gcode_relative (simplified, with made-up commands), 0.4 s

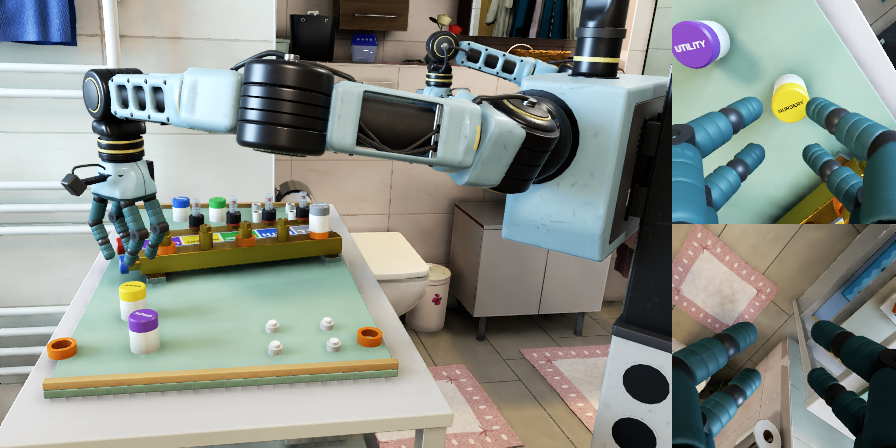R 473 -309 188, 0 0 -100, -1 100 0, 34, tips 18 -25 131, 19 25 131, -19 25 131, -19 -24 131. L 521 467 121, 0 0 -100, 99 13 0, 27, tips 18 21 131, 19 -21 131, -19 -21 131, -19 21 131. Base. Camera -203 913 432, 59 -75 -31, -78 -62 4

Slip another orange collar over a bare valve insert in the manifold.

T1 G91 G1 X0.0 Y0.4 Z0.1 A0.0 B0.0 C0.0 S33.4
T2 G91 G1 X-9.6 Y76.5 Z-21.6 A0.0 B0.0 C0.0 S26.1
